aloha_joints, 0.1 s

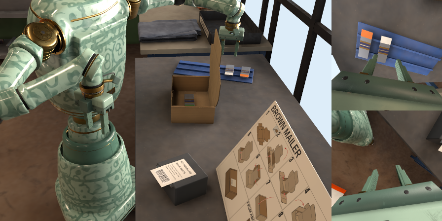R joints 60 70 -43 138 137 -134 21, 349 -300 161, 1 -1 -100, 100 0 1, 50. L joints 79 80 -73 88 120 -105 -30, 451 530 111, 0 -1 -100, -94 -33 1, 51. Torso joints 280. Base. Camera 972 -937 794, -43 72 -55, 86 51 0
[1.381, 1.394, -1.267, 1.540, 2.102, -1.833, -0.518, 0.46, 1.047, 1.227, -0.748, 2.401, 2.391, -2.338, 0.370, 0.45, 0.280, 0.000, 0.000, 0.000]

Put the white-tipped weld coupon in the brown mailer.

[1.346, 1.342, -1.317, 1.451, 2.025, -1.707, -0.624, 0.46, 1.035, 1.225, -0.746, 2.399, 2.379, -2.333, 0.363, 0.45, 0.282, 0.000, 0.000, 0.000]
